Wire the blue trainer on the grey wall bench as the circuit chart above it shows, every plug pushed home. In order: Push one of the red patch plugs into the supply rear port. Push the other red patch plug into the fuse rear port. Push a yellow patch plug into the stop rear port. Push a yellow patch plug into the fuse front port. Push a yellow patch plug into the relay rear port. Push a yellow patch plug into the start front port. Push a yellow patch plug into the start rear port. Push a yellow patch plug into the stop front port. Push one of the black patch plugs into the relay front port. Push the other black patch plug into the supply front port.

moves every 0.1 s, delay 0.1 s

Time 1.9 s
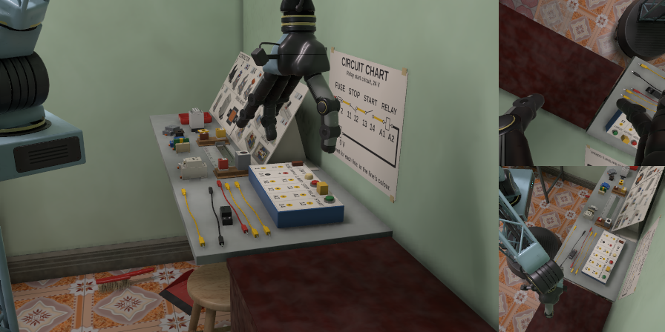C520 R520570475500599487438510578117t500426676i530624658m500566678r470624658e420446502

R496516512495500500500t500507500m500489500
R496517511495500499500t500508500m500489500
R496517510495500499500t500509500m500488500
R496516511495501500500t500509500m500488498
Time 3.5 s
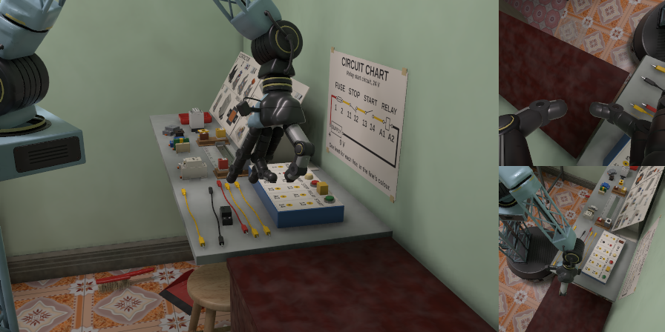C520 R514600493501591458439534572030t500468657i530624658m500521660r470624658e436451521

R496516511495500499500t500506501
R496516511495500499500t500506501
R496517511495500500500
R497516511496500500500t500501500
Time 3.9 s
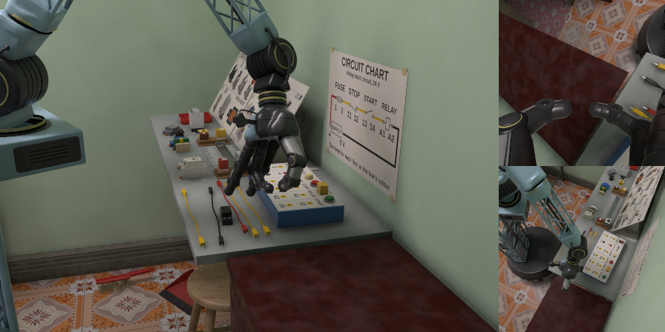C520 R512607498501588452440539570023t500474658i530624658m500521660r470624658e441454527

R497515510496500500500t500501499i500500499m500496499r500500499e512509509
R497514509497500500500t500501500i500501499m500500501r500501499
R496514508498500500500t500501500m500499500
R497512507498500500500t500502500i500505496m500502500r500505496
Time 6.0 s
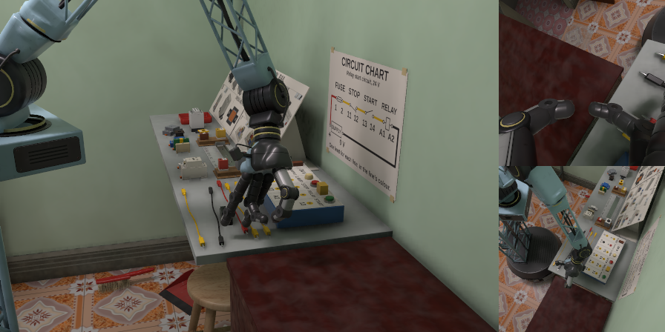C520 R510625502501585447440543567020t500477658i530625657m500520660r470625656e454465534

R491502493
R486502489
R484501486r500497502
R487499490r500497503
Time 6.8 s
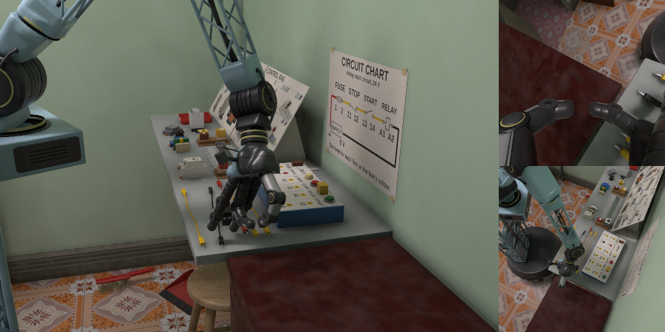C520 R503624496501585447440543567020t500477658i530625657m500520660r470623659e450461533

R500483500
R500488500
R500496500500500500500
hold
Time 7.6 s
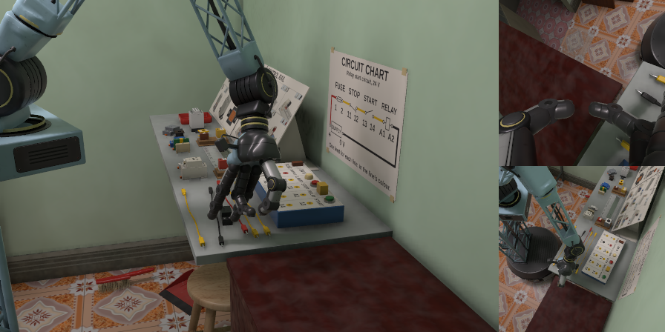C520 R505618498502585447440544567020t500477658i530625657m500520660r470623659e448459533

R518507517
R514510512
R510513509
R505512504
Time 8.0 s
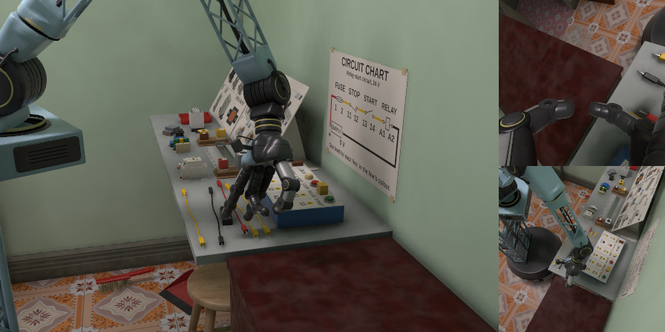C520 R512622504501584446440543567020t500477658i530625657m500520660r470623659e454464534

R501509501
R500507500
R499506500
R497504499
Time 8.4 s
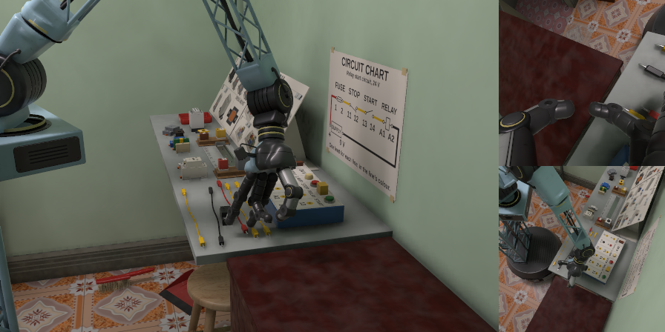C520 R513626504501584446440544567020t500477658i530625657m500520660r470623659e456466535

R493502498r500502498
R490500497
R490500497r500503497
R492499498
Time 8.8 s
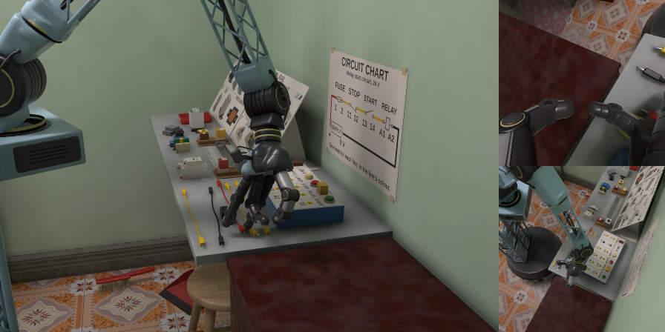C520 R509627504501585447440543567020t500477658i530625657m500520660r470623659e455465535

R496496499
R499491499r500504496
R500486500
R499483500
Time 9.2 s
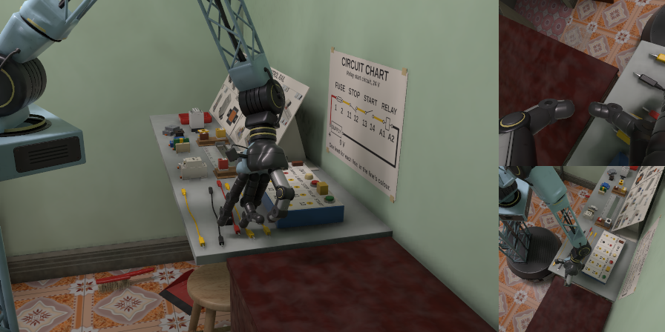C520 R508624503502585447440543567020t500477658i530625657m500520660r470623659e452463535

R498483500r500503497
R499489499
R500496499
hold
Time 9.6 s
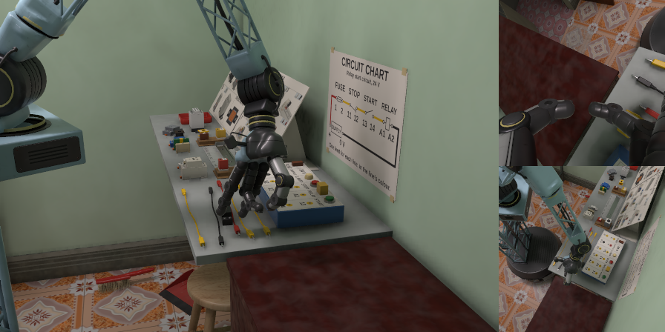C520 R507619503502585447440544567020t500477658i530625657m500520660r470623659e449460534

hold
R497500503500496502500
R495500507501492504500
R491499514501484508500
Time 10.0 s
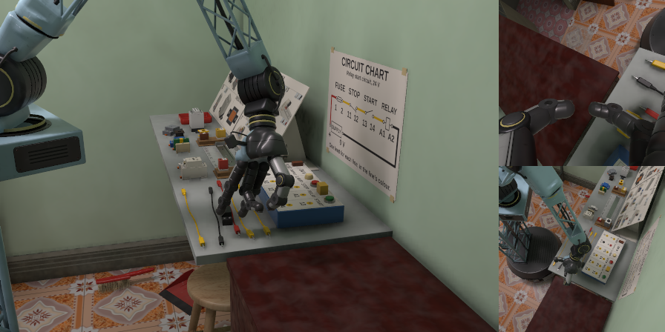C520 R507619504502585447436542565020t500477658i530625657m500520660r470623659e448459534

R488499520501477512500
R486499523500474514500
R486499523499474514500
R485499523497474514500e496497503
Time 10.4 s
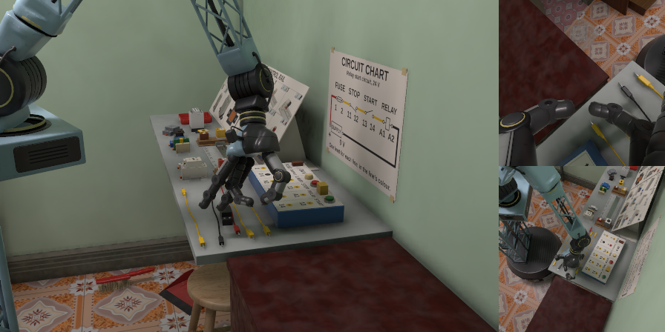C520 R502618512505586449412528539020t500477658i530625657m500520660r470623659e445457535

R486500523496474513500
R485501524494473513500
R484502524492472513500
R485507522492475511500
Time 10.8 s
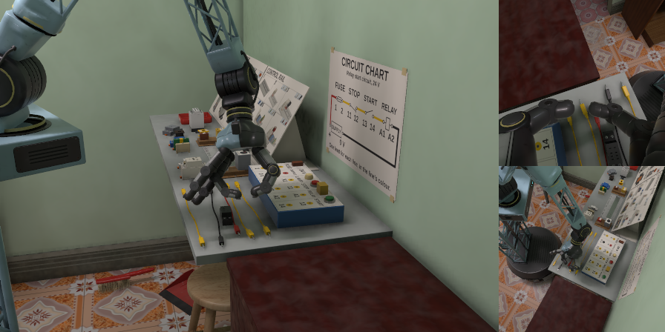C520 R496618522509583445401510498020t500477658i530625657m500520660r470623659e444456540

R488515517493481508500
R492525513495487505500
R494531510497491503500
R496530506498495502500e523523510
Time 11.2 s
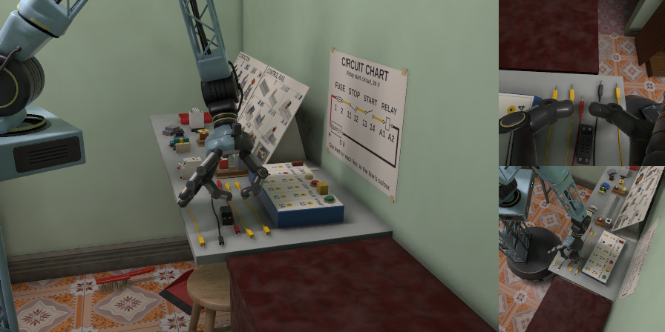C520 R491626529516579441404498472020t500477658i530625657m500520660r470623659e451463548

R497525503499498501500e520520506
R499516501500499500500
R500508500
R499503500
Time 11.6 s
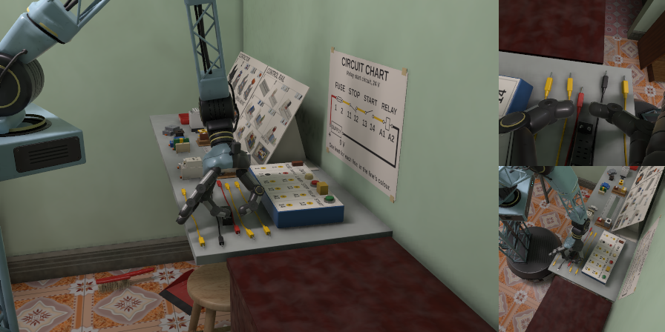C520 R491635531517579440405496468020t500477658i530625657m500520660r470623659e457469550

R500501500
hold
hold
hold
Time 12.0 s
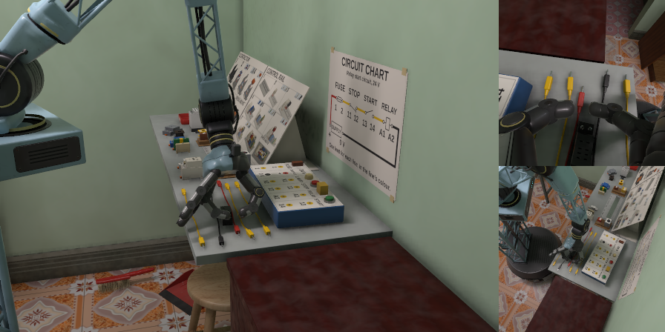C520 R491636531517579441405496468020t500477658i530625657m500520660r470623659e458469550

R499502500
R499504500
R499505500
R499504500500501500500
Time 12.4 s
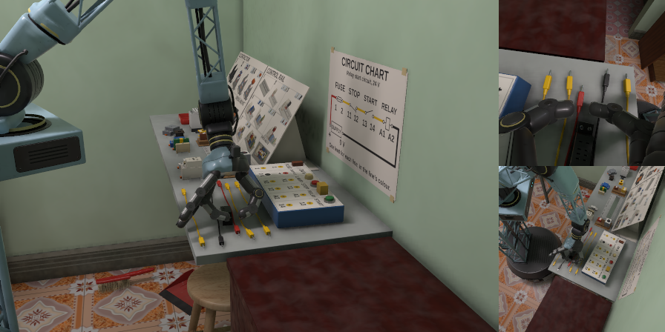C520 R490637530517579441405496468020t500477658i530625657m500520660r470623659e458470550

R499504500
R500505500
R500506500
R499505500
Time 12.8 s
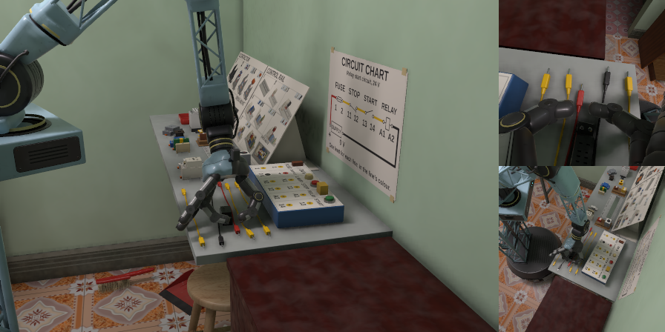C520 R490639530516579440405496469020t500477658i530625657m500520660r470623659e460472551

R499504500
R500504500
R501504500
R500503500
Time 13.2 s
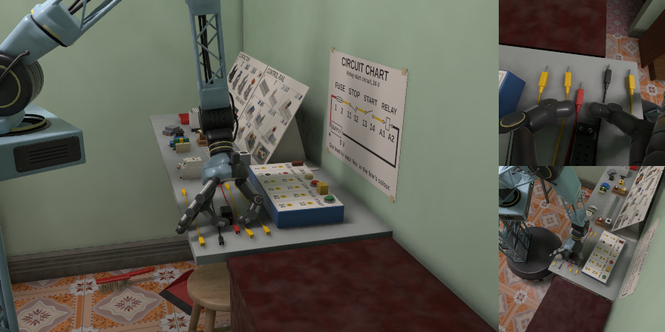C520 R490641530516579440405496469020t500477658i530625657m500520660r470623659e461473551

R500502500
R500502500
R500503500
R500500500r500502498
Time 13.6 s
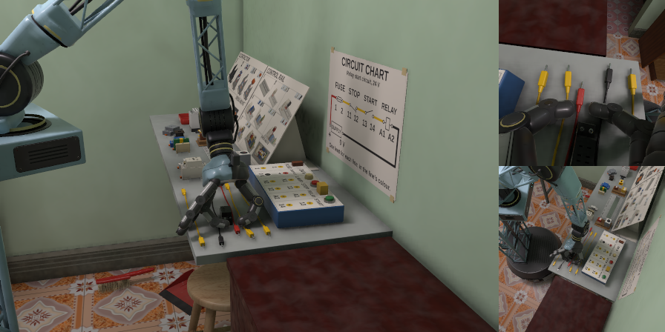C520 R490642530516579440405496469020t500477657i530625657m500520660r470623659e462474552

Rr500503497
hold
Rr500503497
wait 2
Rr500504496
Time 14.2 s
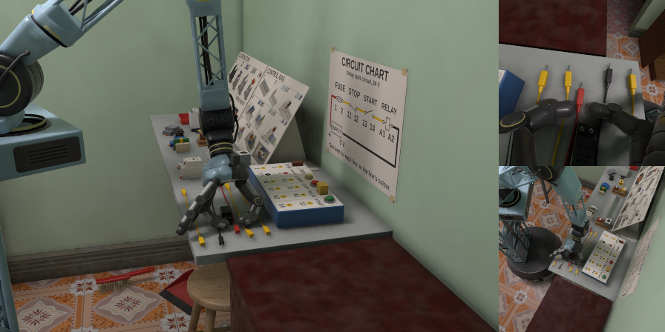C520 R490642530516579440405496469020t500477658i530625657m500520660r470622659e461474552

Rt500504500m500496500r500503497
Rt500505500m500495500r500502498
Rm500495500
Rt500504500m500495500
Rt500503500m500495500
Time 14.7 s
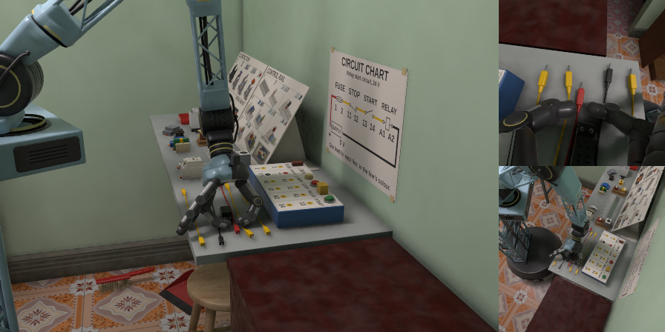C520 R490642530516579440405496469011t500481658i530625657m500516660r470622659e462474552

Rt500503500m500495500
Rt500504500m500495500
Rt500504500m500495500
Rt500502498i500499501m500495497
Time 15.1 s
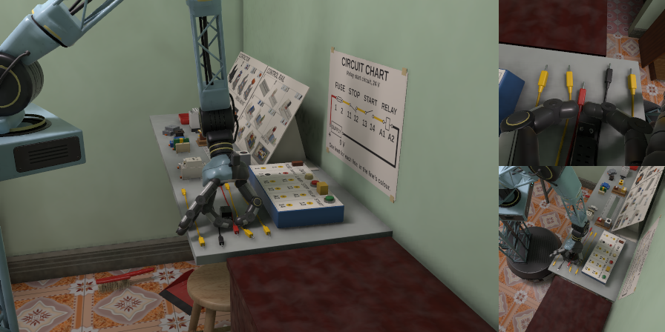C520 R490641531516579440405496469004t500484658i530625657m500511661r470622659e461474552

Rt500508495i500494505m500486491r500499501
Rt500513491i500493506m500478485r500495504
Rt500511494i500493506m500483490r500491507
R500499500t500512493i500492506m500481488r500491507
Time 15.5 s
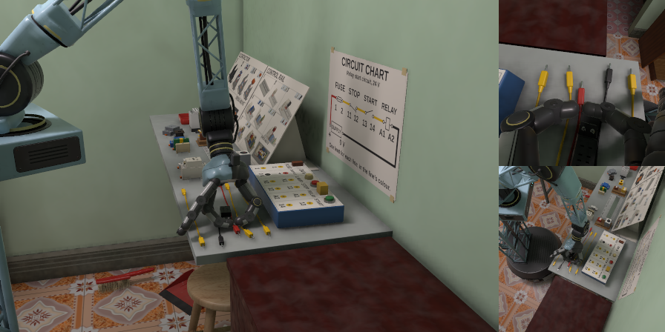C520 R490641530516579440405496469004t500484658i530619662m500510660r470620661e461474552

R500496500t500513492i500492506m500479487
R501492500t500515491i500492506m500477485r500492506
R501488500i500492505r500492506
R500486500i500492505r500492506
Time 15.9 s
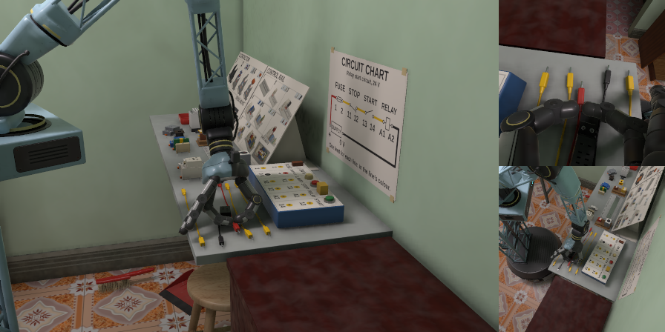C520 R490638531516579441405496469003t500484659i530610669m500510661r470614666e459471551

R500484499i500493504r500492505
R500483499t500512493i500492505m500482489r500494504
R500484500t500508495i500492504m500487492
R500489500t500507496m500488493r500496502
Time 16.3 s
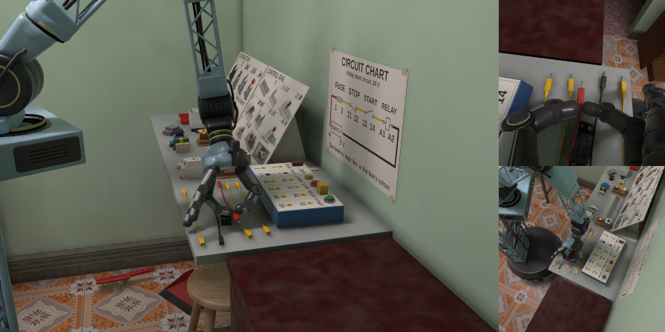C520 R490632530516579441405496469003t500484659i530601674m500510661r470606671e454466550

R500495500i500497501r500498501
Ri500497501
Ri500497501r500498501
Ri500503499r500501499
Ri500513493r500510493
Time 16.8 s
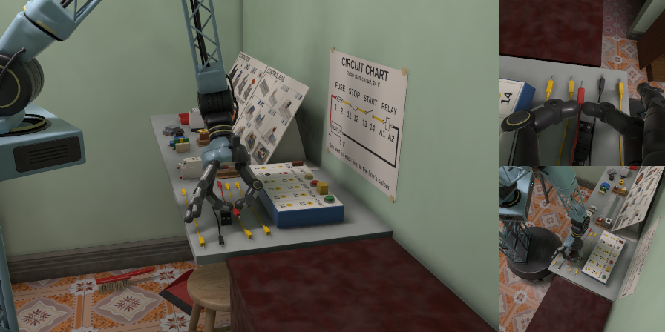C520 R490630530516579440405496469003t500484659i530595676m500510661r470603673e453465549

Rr500513492
Ri500513492r500513491
Ri500513491r500512491
Ri500512491r500505496
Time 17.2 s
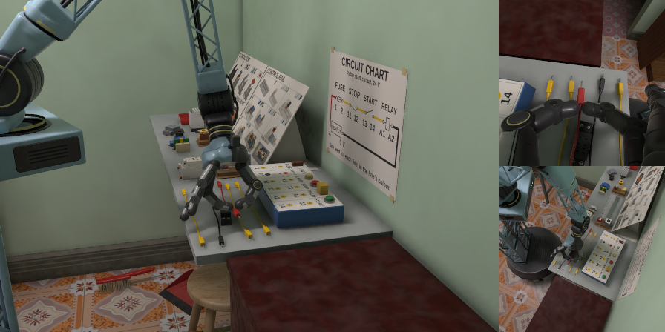C520 R490630530516579440405496469003t500484659i530610668m500510661r470616665e453465549

Ri500512491
Ri500509492r500505496
Ri500507494r500505496
hold
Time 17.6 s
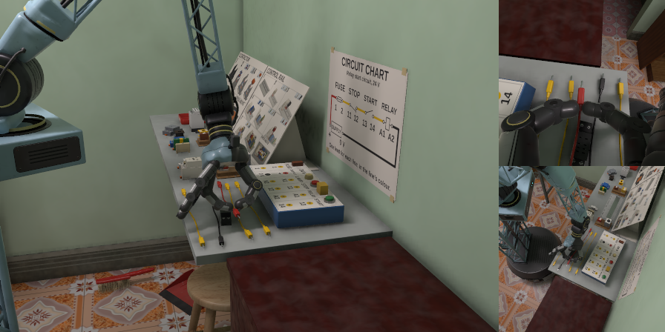C520 R490630530516579440405496469003t500484659i530623658m500510661r470621661e453465549

hold
R494495494502501501500
R486488487505503501500
R475479477509505502500
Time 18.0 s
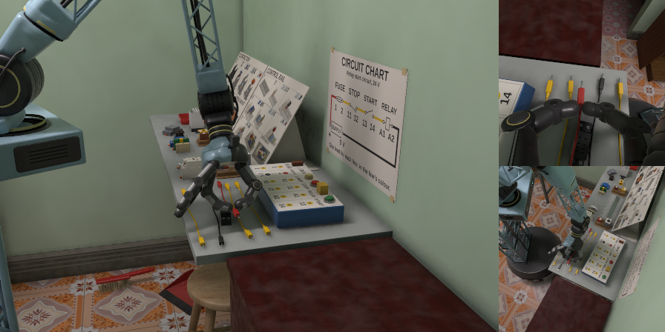C520 R488629529515580442405496470003t500484659i530626655m500510661r470624658e450461546

R467472471511506503500
R465471469512507503500e450462460
R466472469512507503500e448467463
R469475472511507503500e449471472
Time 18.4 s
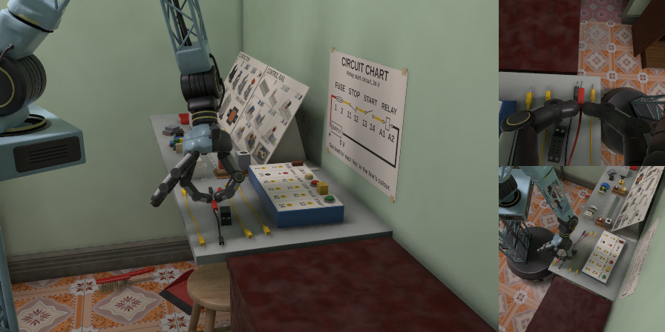C520 R475618517508588454402497478003t500484659i530626655m500510661r470624657e430446531

R475478478511506502500e454477480
R480480482510506502500
R486483488511506502500
R499489504514508501500
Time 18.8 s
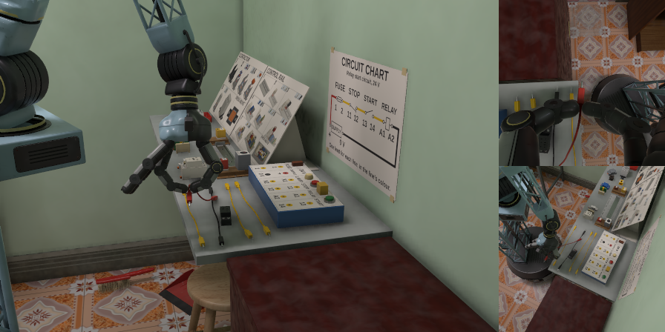C520 R464609509502595468401498487003t500484659i530626655m500510661r470624657e412438524

R512494521516509501500
R525499535518510501500
R533502544520511500500
R537504548521511499500
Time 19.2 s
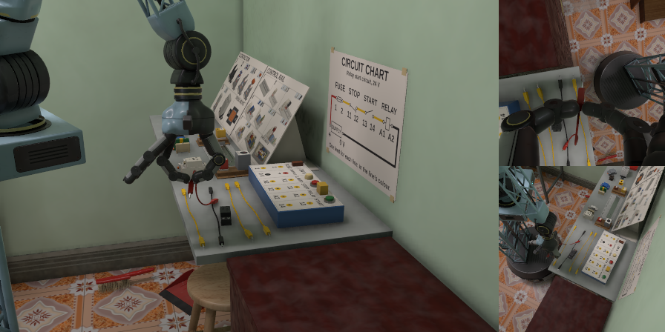C520 R470607520499600491400499501003t500484659i530626655m500510661r470624657e413439516

R537505548521511498500
R534505546521510497500
R532505543520510496500e520521457
R531505543520510495500e521526453
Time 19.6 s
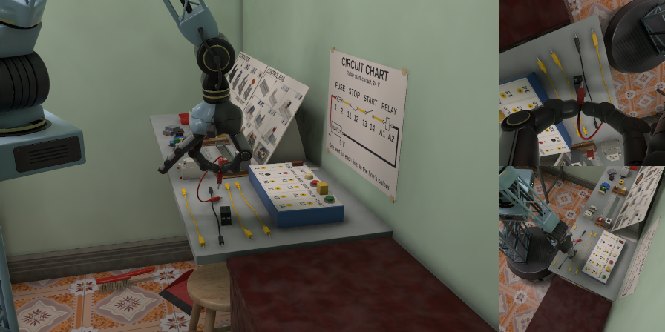C520 R485608540503598518401499517003t500484659i530626655m500510661r470624657e422447503

R532506546521511494500
R532506546520511493500
R529507544519511492500
R526507541518510492500
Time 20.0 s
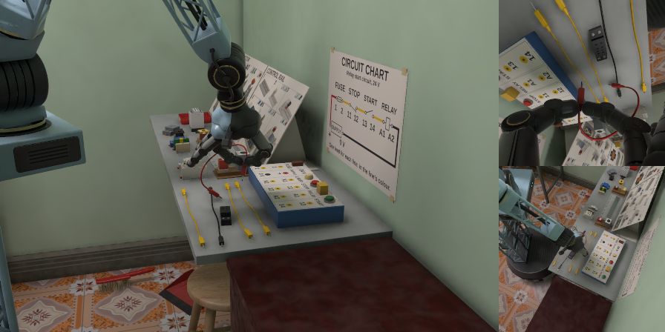C520 R499611559515589542405501532003t500484659i530626655m500510661r470624657e432459486

R524507538517509492500
R524507537516509492500
R524508539515509492500
R525508539514509492500e532552479
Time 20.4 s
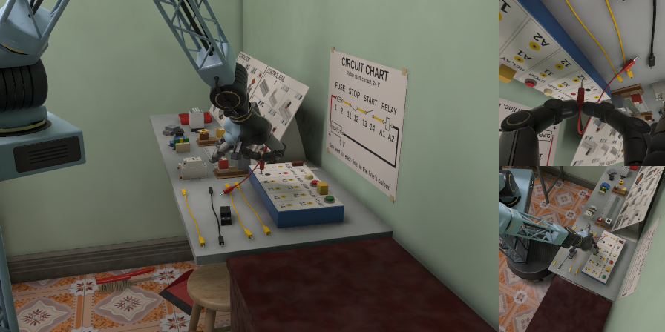C520 R510613576531576557411502546003t500484659i530626655m500510661r470624657e444479471

R524506536511507493500e530540495
R523505532508504494500e527527507
R520505526505503496500
R516505520504502498500
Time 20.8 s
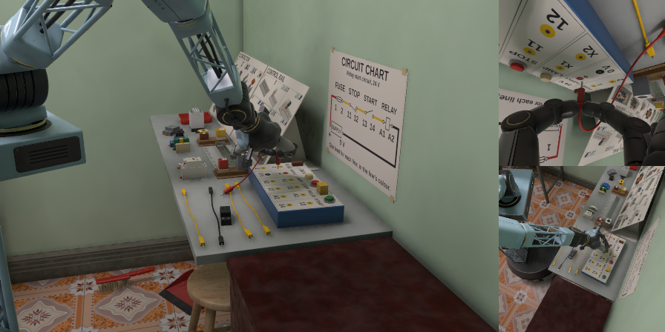C520 R521616590542564564415503553003t500484659i530626655m500510661r470624657e455490473

R510503512
R504502505
R501501502
hold
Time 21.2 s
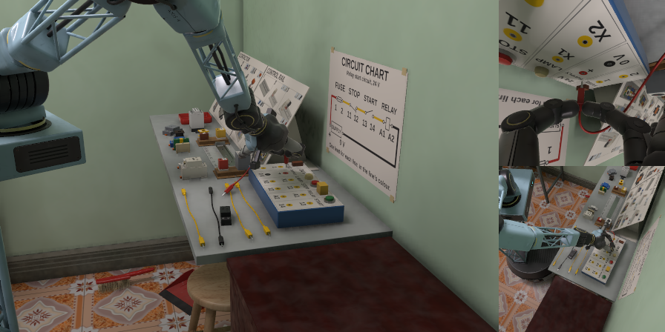C520 R524617594544562565416503555003t500484659i530626655m500510661r470624657e458493475

hold
hold
hold
hold
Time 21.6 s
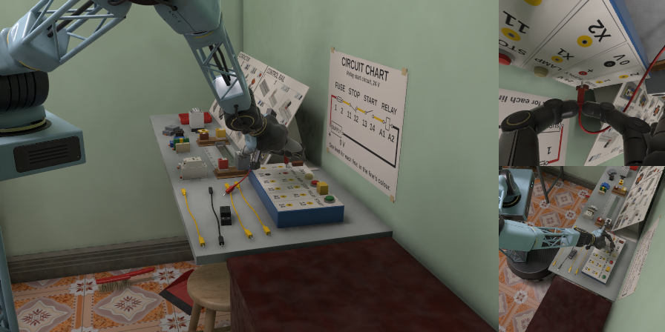C520 R524617594544562565416503555003t500484659i530626655m500510661r470624657e458494475

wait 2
R500501500
R500503499
R500504499
R499505499
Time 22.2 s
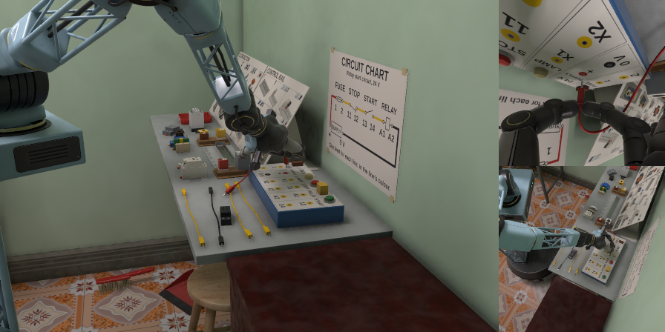C520 R524618594544562565416503554003t500484659i530626655m500510661r470624657e459494474

R499505499
R499504499
R499504500
R499504500
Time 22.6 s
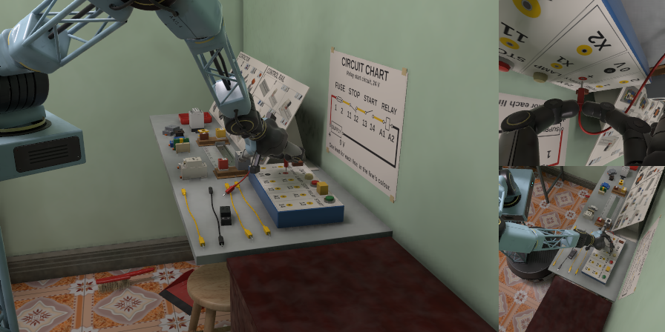C520 R524620594544562565416503555003t500484659i530626655m500510661r470624657e459496474

R500504500
R500503500
R500504501
R500505501
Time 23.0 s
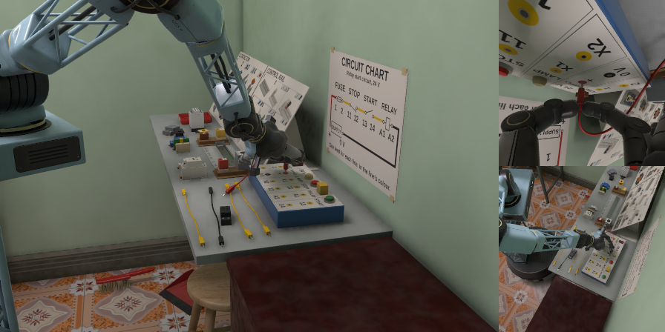C520 R524622594544562565416503555003t500484659i530626655m500510661r470624657e460497474

R500506500
R500507500
R500507500
R500508501
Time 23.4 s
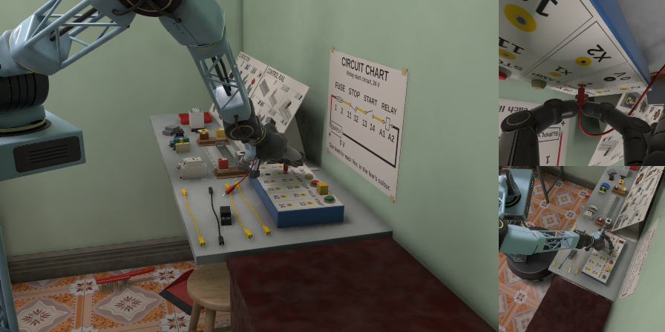C520 R524623594544562565416503554003t500484659i530626655m500510661r470624657e461499474

R500509501r500502498
R500510501
R500509500
R500509500
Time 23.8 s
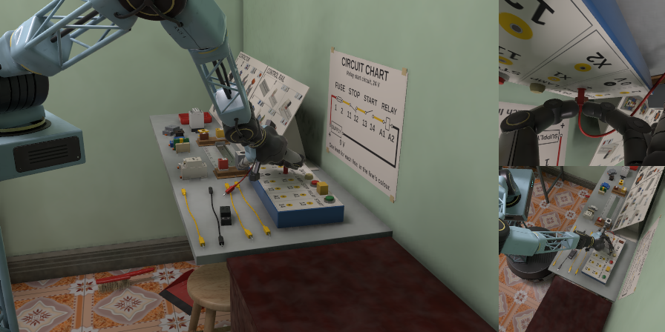C520 R524625594544562565416503554004t500483658i530626655m500510660r470626656e462500474

hold
R501505501
hold
R501504501
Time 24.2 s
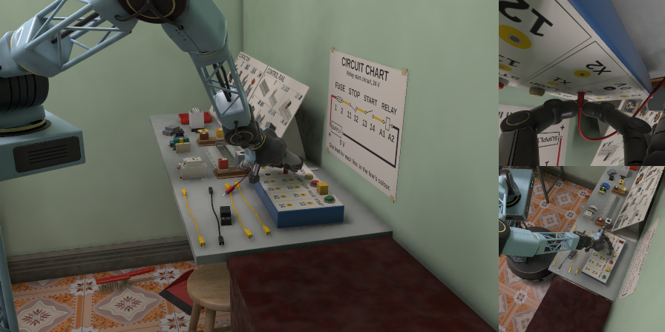C520 R524626594544562565416503554004t500483658i530626655m500510660r470626656e462501474

Rt500506497m500491495
R501502500t500502499m500497498
R501500500t500499500m500500501
R500499500m500501500
R500497499t500498500m500501500
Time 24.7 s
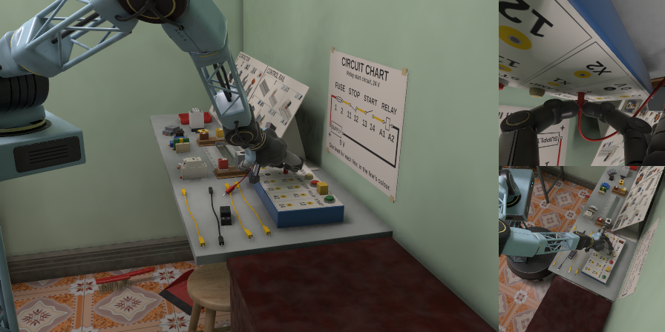C520 R524626594544562565416503554004t500483658i530626655m500511661r470626656e462501474

R498494497t500498500m500502500
R495490493t500496500m500504500
R492484489t500494500m500509500
R490481488498501501500i500499501r500499501e482477496
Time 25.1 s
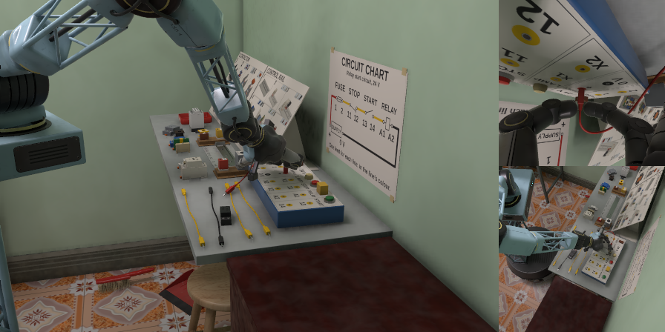C520 R522622591544562565416503555012t500480658i530626655m500515660r470626656e458497472

R488485490495503504500t500497500e485464515
R487491495492504506500e489453536
R487495497490505508500e490449550
R489497498490505508500e490453554
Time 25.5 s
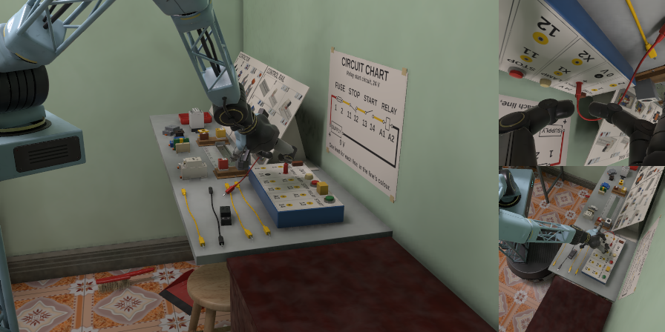C520 R517617587542572556419502559020t500477658i530625656m500520661r470625656e453479483

R491498499491505508500e490460555
R492500500491505507500e490465555
R491500500491504507500t500501500e489468556
R491500500491504507500
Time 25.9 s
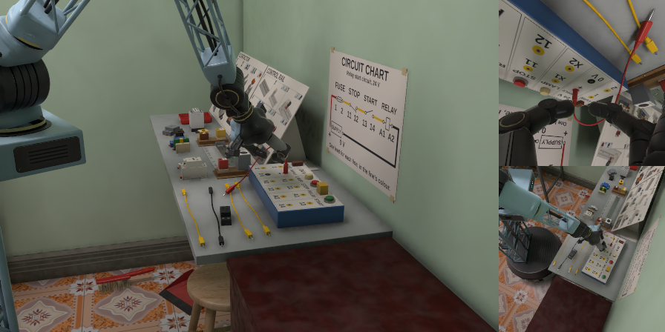C520 R513618587537582544423501564021t500477658i530625656m500520661r470625656e449465504

R493500500492505507500
R493499501493505507500
R493499500493504507500
R493500500493504507500
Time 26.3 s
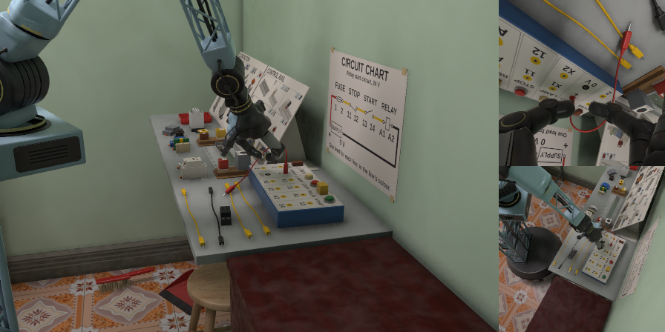C520 R509618586531589533427500569020t500477658i530625656m500520661r470625656e444456524

R493500500493504507500
R493500500492504507500e487490546
R493500500492504507500e488493544
R492501500492504509500
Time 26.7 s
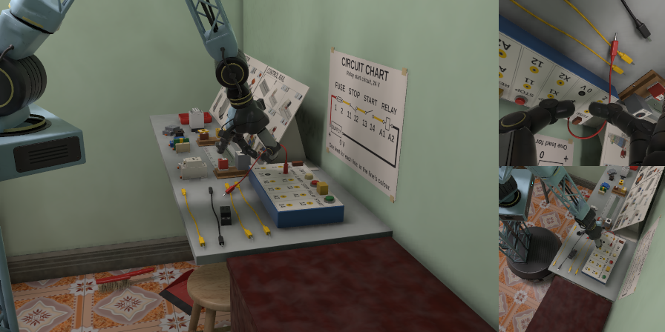C520 R506618586524594523431500573020t500477658i530625656m500520661r470625656e439452541

R491500500492505510500
R491500499492505509500e493499534
R491501500492505509500e496502527
R490502499490506511500e499505525
